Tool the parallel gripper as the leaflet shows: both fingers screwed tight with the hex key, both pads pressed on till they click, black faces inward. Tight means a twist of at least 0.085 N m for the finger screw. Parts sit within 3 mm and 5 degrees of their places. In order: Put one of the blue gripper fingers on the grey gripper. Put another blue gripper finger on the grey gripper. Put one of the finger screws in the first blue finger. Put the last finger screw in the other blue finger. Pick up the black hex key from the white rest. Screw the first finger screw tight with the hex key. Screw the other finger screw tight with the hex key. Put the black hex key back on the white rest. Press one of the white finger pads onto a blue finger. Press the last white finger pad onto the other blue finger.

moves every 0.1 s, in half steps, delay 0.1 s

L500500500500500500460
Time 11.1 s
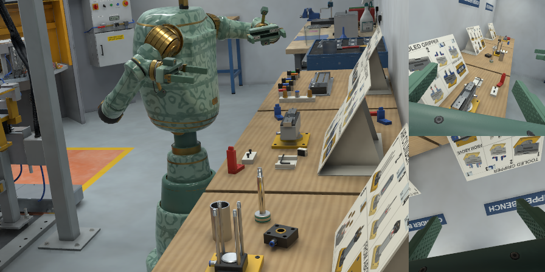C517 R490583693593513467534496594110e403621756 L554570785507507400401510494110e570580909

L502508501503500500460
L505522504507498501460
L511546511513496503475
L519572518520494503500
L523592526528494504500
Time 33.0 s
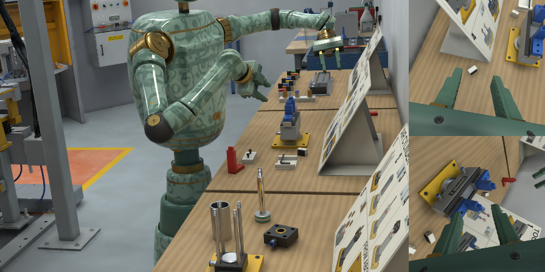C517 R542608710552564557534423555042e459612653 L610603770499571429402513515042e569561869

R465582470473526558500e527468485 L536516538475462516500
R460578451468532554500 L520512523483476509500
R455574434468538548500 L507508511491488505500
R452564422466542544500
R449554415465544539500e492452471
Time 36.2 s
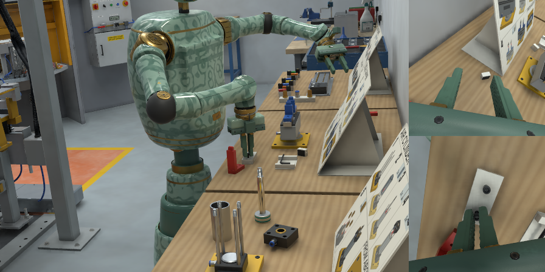C517 R522649683500600501596500527008e461595643 L619607778514556418402499482042e562565876

R514446511500508500500
R530436523500514500500
R544436534500520500500e567472509
R557440544500526500500e583468517
R565444553500528500500e592464526
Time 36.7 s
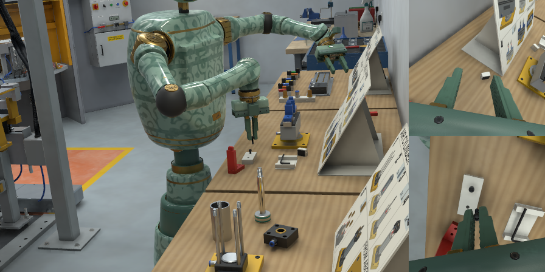C517 R528635687501600501599499517008e471590644 L619606778514556418402499482042e562565876

R570450557500528500500e594466535
R573456556500528500500e589464542
R569464554500528500500e581466545
R566468552500526500500
R557480547500522500500
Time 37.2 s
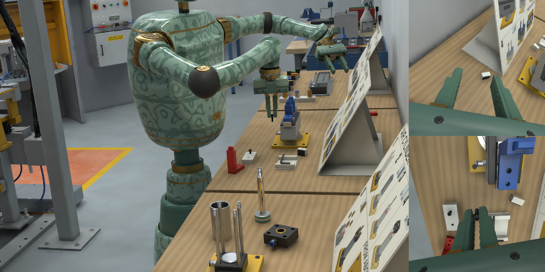C517 R547623702500600500600500491008e495580653 L619607778514556418402499482042e562565876

R548492540500518497500
R533500526500514497500e528492526
R521504516501508498500e516492515
Re506494505
hold
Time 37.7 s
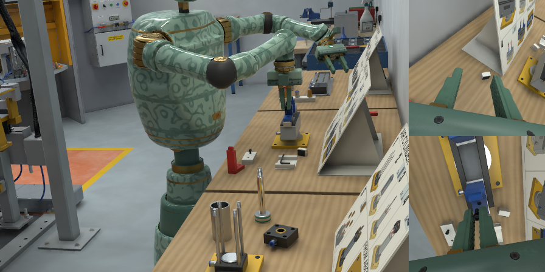C517 R558621711500600500597500475008e506577662 L619607778514556418402499482042e562565876

hold
hold
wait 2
R502502501
R504504501501502498500
R504508501
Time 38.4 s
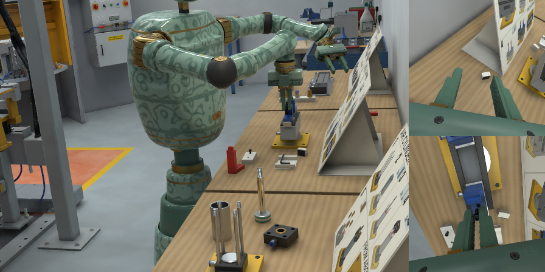C517 R559621711500600500597500475008e506577662 L619607778514556418402499482042e562565876

R502510501502500497500
R500510503
R500508500
hold
hold
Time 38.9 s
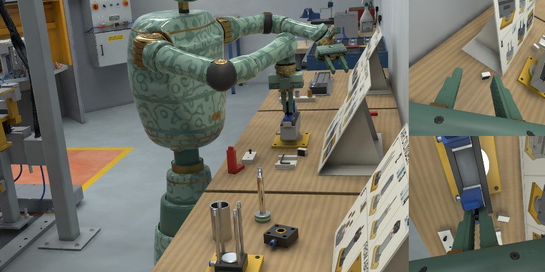C517 R560623711502600502597499475008e506579663 L619607778514556418402499482042e562565876

hold
R497502500
R497506500
R500510500
R500512500
R499512502
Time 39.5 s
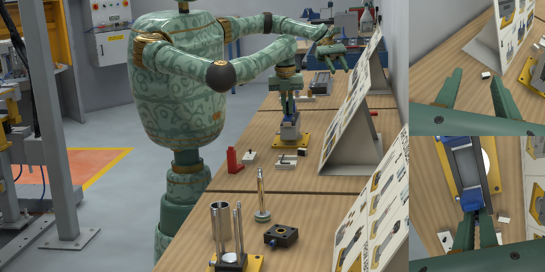C517 R560625711502600502597499475008e505580663 L619607778514556418402499482042e562565876

R497508500
hold
hold
R500500500500500500534
hold
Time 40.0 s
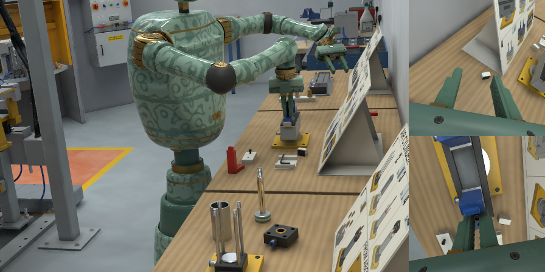C517 R560627711502600502597499475008e505581663 L619607779514556418402499482042e562565876

hold
R500496500
R500490500
R499482502
R497466500
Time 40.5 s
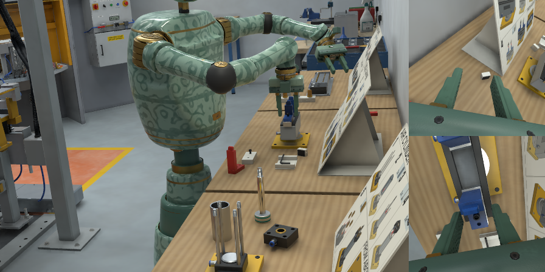C517 R560626711502600502597499475042e505580663 L619607778514556418402499482042e562565876

R496452499500498500500
R486452492500484500500
R471464485500466500500
R451490472498444499500
R434516464498424499500
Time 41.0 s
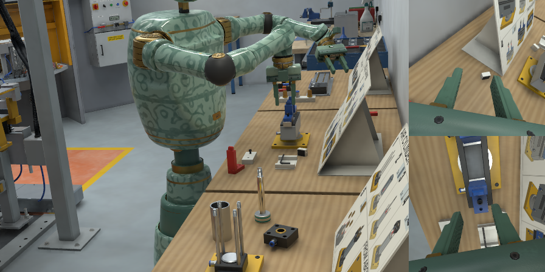C517 R557616710502600502599498487042e504573660 L619607779514556418402499482042e562565876

R425536459499414502500
R424548458499410502500
R425556459499406502500
R428558462497408500500
R437560467497414500500
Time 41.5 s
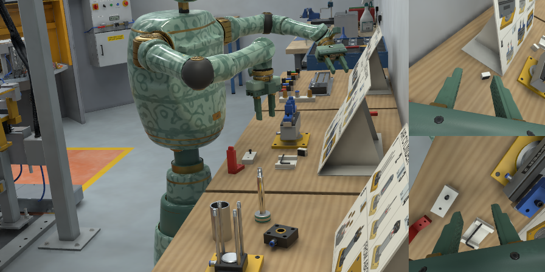C517 R538626699501600501579498562042e487573647 L619607778514556418402499482042e562565876

R446558471499422502500
R463546479500440500500
R479530488500462500500
R491514495500482500500
hold
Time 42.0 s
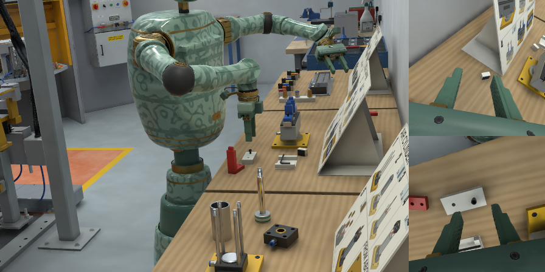C517 R526639693501600501530499595042e475575641 L619607778514556418402499482042e562565876

R498500499
hold
hold
R499506502
R497514500499500502500
R496524499
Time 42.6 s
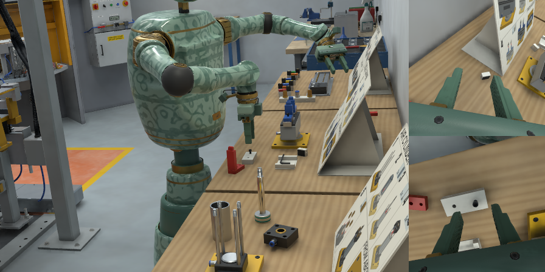C517 R525641693501600501526499597042e475575641 L619607778514556418402499482042e562565876

R496532499499500502500
R496534499
R498530499
R497520500
R497512500
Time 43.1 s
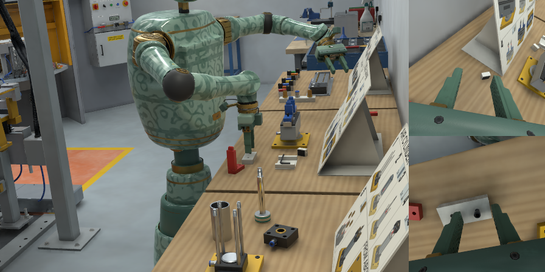C517 R524649692499600500526500597042e475579642 L619607778514556418402499482042e562565876

hold
hold
R500500500
hold
R500500500502500501460
R502498501502500501460
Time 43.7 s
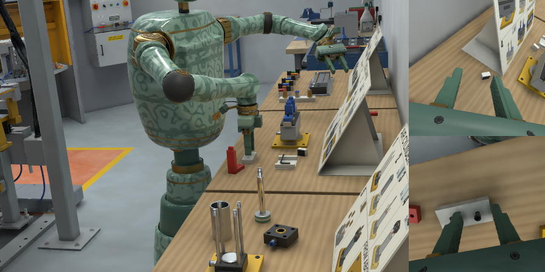C517 R524650692499600500526500597037e475580642 L619607778514556418402499482042e562565876

R502498501499500502478
hold
R500500500500500500500
hold
R499498502
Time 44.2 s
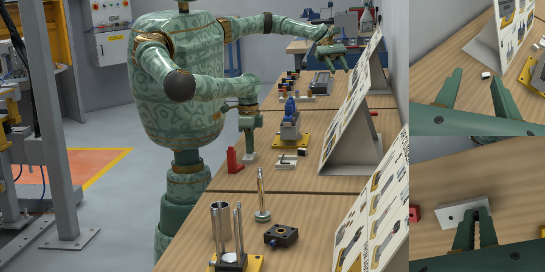C517 R525650692498600500525500597008e475580642 L619607778514556418402499482042e562565876

R499488502
R500476500
R502452501500492500500
R504430505500484500500
R510412513500470500500
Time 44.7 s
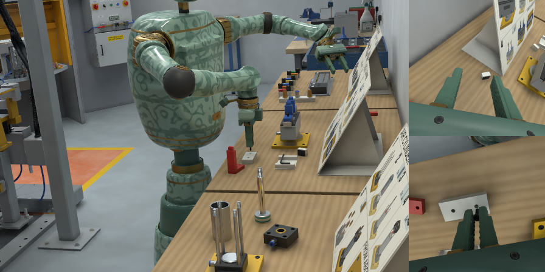C517 R525643692499600500522500598008e475577642 L619607778514556418402499482042e562565876

R518402522502458501500
R527404534502452501500
R537408544502450501500
R547416554500450500500
R553426562500450500500
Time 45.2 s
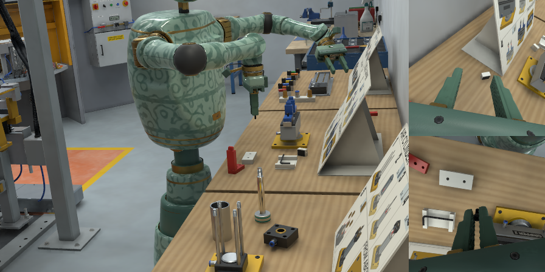C517 R531620699499600500486500599008e484562645 L619607778514556418402499482042e562565876

R558438568500450500500
R563446572501450498500
R567458577501450498500
R570472580501450498500
R570490580501450498500
